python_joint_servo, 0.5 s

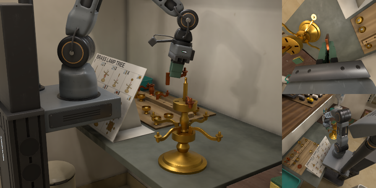R joints 38 12 117 -3 61 -12, 329 -222 266, -17 9 -98, 41 91 1, 6. Torso joints 575. Base. Camera -419 -1150 533, 53 80 -28, 84 -55 1
arm.servo_j([0.668, 0.214, 2.050, -0.046, 1.068, -0.217])
arm.gripper.move(0.006)
torso.move(0.575)
base.move(0.000, 0.000, 0.000)

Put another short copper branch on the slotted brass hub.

arm.servo_j([0.882, 0.451, 1.686, -0.070, 1.176, -0.328])
arm.gripper.move(0.001)
